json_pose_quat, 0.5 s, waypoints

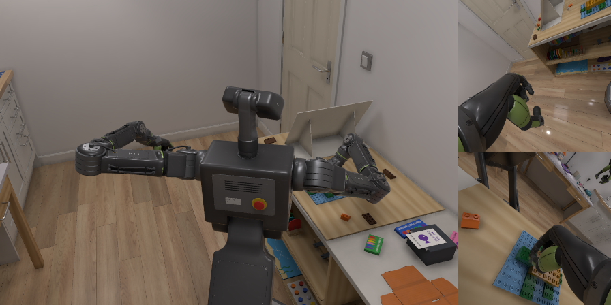R 437 -278 66, 0 0 -100, -52 86 0, 0, tips 16 41 121, 17 51 122, 6 44 72, -10 40 63, -21 39 57. L 279 424 231, 1 0 -100, -92 39 -1, 18, tips 17 -24 106, 17 -70 108, 7 -44 74, -10 -40 66, -21 -39 59. Base. Camera -1010 -209 1118, 82 22 -52, 23 -97 -5
{"right": {"position": [0.437, -0.278, 0.066], "rotation": [0.000, -0.268, 0.963, -0.001], "gripper": 0.000, "thumb": [0.016, 0.041, 0.121], "index": [0.017, 0.051, 0.122], "middle": [0.006, 0.044, 0.072], "ring": [-0.010, 0.040, 0.063], "little": [-0.021, 0.039, 0.057]}, "left": {"position": [0.279, 0.424, 0.231], "rotation": [0.005, -0.550, 0.835, -0.001], "gripper": 0.018, "thumb": [0.017, -0.024, 0.106], "index": [0.017, -0.070, 0.108], "middle": [0.007, -0.044, 0.074], "ring": [-0.010, -0.040, 0.066], "little": [-0.021, -0.039, 0.059]}, "base": [0.000, 0.000, 0.000]}

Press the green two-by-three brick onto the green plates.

{"right": {"position": [0.437, -0.278, 0.050], "rotation": [-0.001, -0.270, 0.963, -0.003], "gripper": 0.004, "thumb": [0.015, 0.033, 0.124], "index": [0.015, 0.061, 0.126], "middle": [0.006, 0.044, 0.074], "ring": [-0.010, 0.041, 0.065], "little": [-0.021, 0.039, 0.060]}, "left": {"position": [0.278, 0.423, 0.231], "rotation": [0.006, -0.547, 0.837, -0.003], "gripper": 0.017, "thumb": [0.018, -0.024, 0.107]}}
